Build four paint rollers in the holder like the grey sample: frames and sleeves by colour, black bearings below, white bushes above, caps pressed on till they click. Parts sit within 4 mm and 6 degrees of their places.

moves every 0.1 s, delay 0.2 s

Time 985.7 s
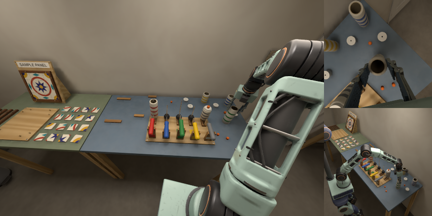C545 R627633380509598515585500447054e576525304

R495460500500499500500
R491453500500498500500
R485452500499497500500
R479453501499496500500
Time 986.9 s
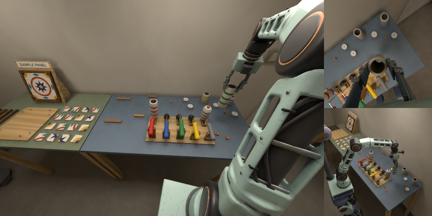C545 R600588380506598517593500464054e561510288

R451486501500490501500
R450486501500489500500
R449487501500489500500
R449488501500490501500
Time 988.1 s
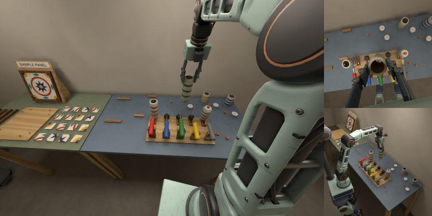C545 R540576381499598518600500506054e547505280

R499547500
R500549500
R500549500
R501544500
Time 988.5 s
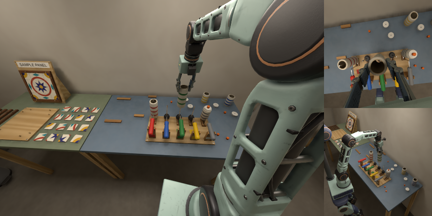C545 R535594381498598517600500509054e546506283

R501532499
R500518499
R500508499
R500503500
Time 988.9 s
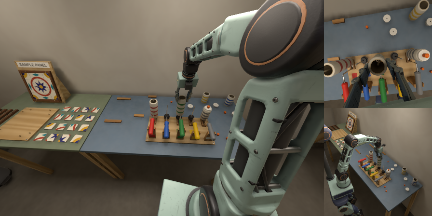C545 R536612380498599517600500508054e546508288

hold
hold
R500504500
R500510500
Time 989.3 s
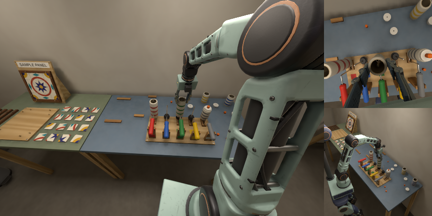C545 R536615380498598517600500508054e546509289

R500513500
R499512500
R499510499
R500510499
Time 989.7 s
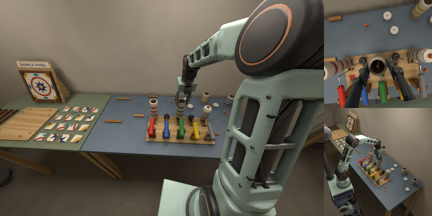C545 R536619380498598517600500508054e547509290

hold
hold
R500504500499500500500
hold
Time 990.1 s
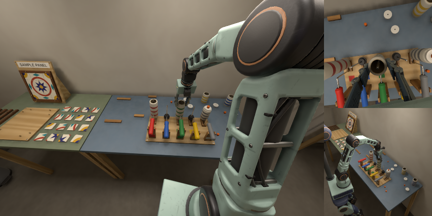C545 R536621380498598518600500508054e547510292

hold
R500502500
R500500500500500500500
hold
R500500500500500500521
hold
